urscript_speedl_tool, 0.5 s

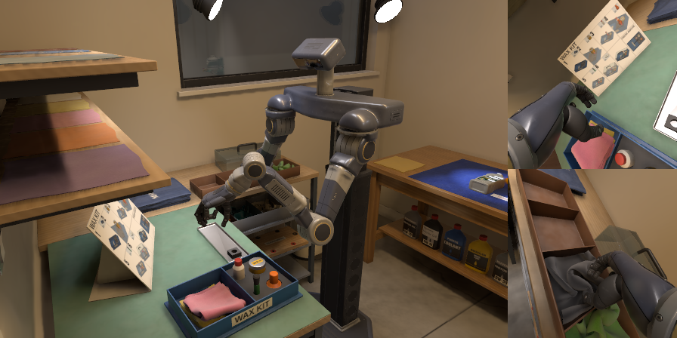R 34 694 1892, 0 100 0, -95 0 32, 34, tips 15 22 124, 24 71 126, 6 72 125, -10 41 66, -21 39 60. L -141 554 998, -10 100 0, 99 10 -3, 44, tips 15 -17 124, 23 -76 125, 6 -76 125, -10 -40 66, -21 -39 60. Base. Camera 1576, -1 35 94, 100 3 0

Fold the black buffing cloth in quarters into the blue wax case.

speedl(in_tool([0.000, -0.001, 0.076, 0.00, 0.00, -0.04]), a=5) # right
rq_move(165) # right
set_thumb([0.000, 0.000, 0.000]) # right
set_index([0.000, 0.000, 0.000]) # right
set_middle([0.000, 0.000, 0.000]) # right
set_ring([0.000, 0.000, 0.000]) # right
set_little([0.000, 0.000, 0.000]) # right
speedl(in_tool([0.000, 0.000, 0.000, 0.00, 0.00, 0.00]), a=5) # left
rq_move(139) # left
set_thumb([0.000, 0.000, 0.000]) # left
set_index([0.000, 0.000, 0.000]) # left
set_middle([0.000, 0.000, 0.000]) # left
set_ring([0.000, 0.000, 0.000]) # left
set_little([0.000, 0.000, 0.000]) # left
set_base([0.000, 0.000, 0.000])
